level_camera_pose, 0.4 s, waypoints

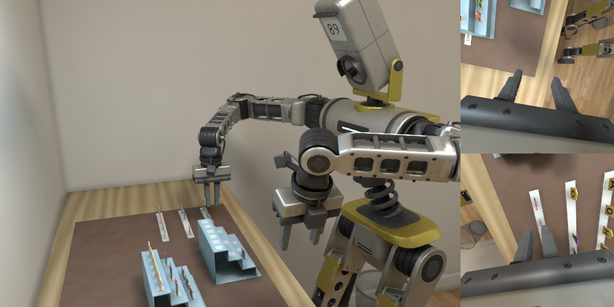R -65 516 1177, 0 100 -1, -96 0 -27, 16. L 124 385 695, -6 94 34, 96 -3 26, 52. Base. Camera 605, -1 29 96, 100 2 0
R484629544500600499404500473016 L531596424494594534596497526052 B500500500

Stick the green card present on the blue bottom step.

R478633559500600500403500474016
